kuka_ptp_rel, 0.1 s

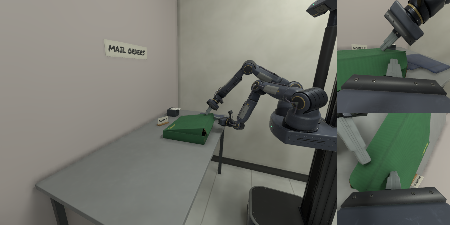R joints -17 64 -43 81 -92 -46 -26, 652 -148 132, 46 48 -74, 51 54 67, 0. L joints -52 101 -33 87 22 -77 15, 572 -146 103, 87 -50 3, -49 -87 -2, 0. Torso joints 585. Base. Camera 348 1212 520, 44 -86 -27, -89 -45 -2

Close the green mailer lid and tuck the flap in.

R: PTP_REL {A1 0.07, A2 0.06, A3 0.07, A4 0.04, A5 0.11, A6 0.04, A7 -0.18}
L: PTP_REL {A1 0.32, A2 0.45, A3 -0.04, A4 -0.56, A5 0.04, A6 -0.32, A7 -0.01}
L: GRIP(4.4)
